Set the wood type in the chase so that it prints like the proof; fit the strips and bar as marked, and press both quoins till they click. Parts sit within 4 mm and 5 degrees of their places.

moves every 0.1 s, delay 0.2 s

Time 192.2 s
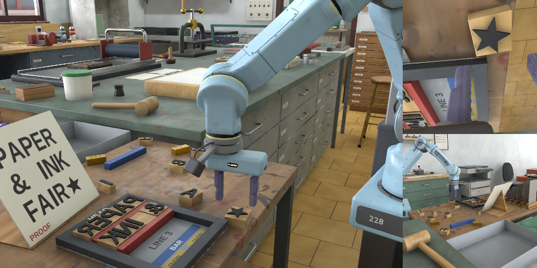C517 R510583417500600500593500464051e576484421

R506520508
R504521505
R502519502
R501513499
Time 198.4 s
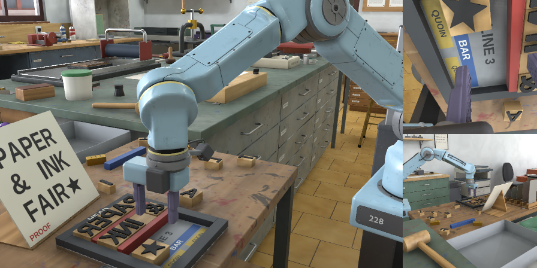C517 R488581398499600501410499543053e551500435

R511500564499495500500
R511499565500495499500
R511499565500495499500
R511500565500495500500
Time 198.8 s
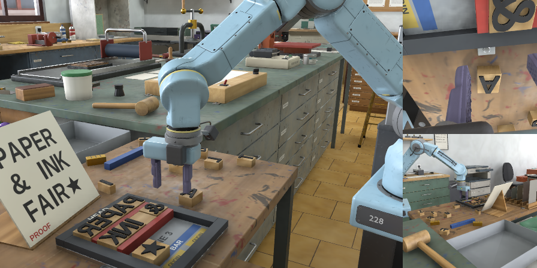C517 R492581426499600500407499536053e555489453

R511500565500495500500
R511500564500495500500
R511500564500495500500
R511500565500495500500
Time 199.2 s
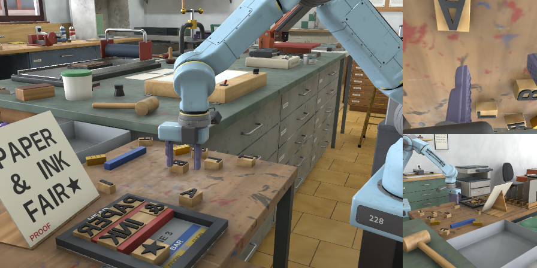C517 R497581455500600500404500529053e560483468

R510499565500496500500
R511499565500496500500
R511500563500495500500
R510501559500495500500
